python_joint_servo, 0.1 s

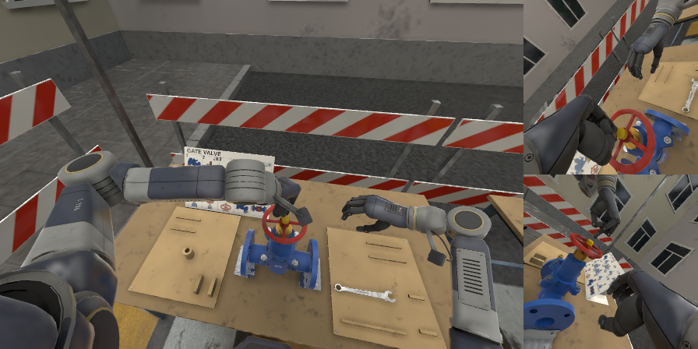R joints 60 32 -46 88 85 -88 -66, 477 -202 1023, 17 42 -89, 34 82 45, 40, tips 15 19 125, 21 74 125, 4 74 125, -12 75 122, -27 77 109. L joints 30 82 -85 116 53 -75 57, 432 1 1094, 3 -2 -100, -86 51 -4, 0, tips 23 -44 82, 17 -48 124, 6 -44 75, -10 -40 67, -23 -39 60. Torso joints 677. Base. Camera 115 12 1541, 70 12 -70, 17 -99 0
right.servo_j([1.049, 0.563, -0.799, 1.544, 1.491, -1.544, -1.158])
right.gripper.move(0.040)
right.move_thumb(0.015, 0.019, 0.125)
right.move_index(0.021, 0.074, 0.125)
right.move_middle(0.004, 0.074, 0.125)
right.move_ring(-0.012, 0.075, 0.122)
right.move_little(-0.027, 0.077, 0.109)
left.servo_j([0.522, 1.439, -1.487, 2.024, 0.922, -1.304, 0.998])
left.gripper.move(0.000)
left.move_thumb(0.023, -0.044, 0.082)
left.move_index(0.017, -0.048, 0.124)
left.move_middle(0.006, -0.044, 0.075)
left.move_ring(-0.010, -0.040, 0.067)
left.move_little(-0.023, -0.039, 0.060)
torso.move(0.677)
base.move(0.000, 0.000, 0.000)

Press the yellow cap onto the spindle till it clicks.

right.servo_j([1.050, 0.561, -0.800, 1.544, 1.490, -1.543, -1.160])
right.move_index(0.021, 0.075, 0.125)
right.move_little(-0.027, 0.076, 0.109)
left.servo_j([0.596, 1.361, -1.573, 2.137, 0.666, -1.236, 1.084])
left.move_thumb(0.022, -0.044, 0.080)
left.move_index(0.017, -0.049, 0.125)
left.move_ring(-0.010, -0.040, 0.066)
left.move_little(-0.022, -0.039, 0.060)
